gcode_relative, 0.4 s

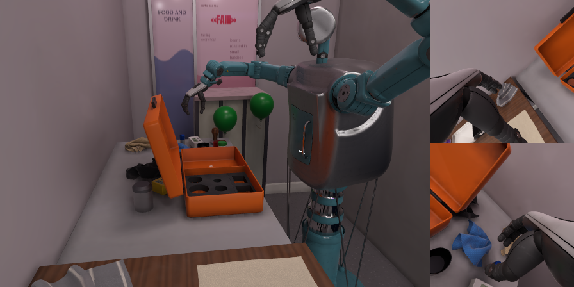R 506 -380 1009, 0 0 -100, 100 6 0, 48, tips 15 15 124, 21 78 125, 4 78 125. L 372 428 1315, 0 0 -100, -100 0 0, 96, tips 15 12 123, 21 -106 124, 4 -106 125. Base. Camera 626 1099 1340, -14 -94 -31, -99 15 0

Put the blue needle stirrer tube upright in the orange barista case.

T1 G91 G1 X40.0 Y-51.9 Z-51.8 A-0.1 B-0.2 C0.8 S48.3
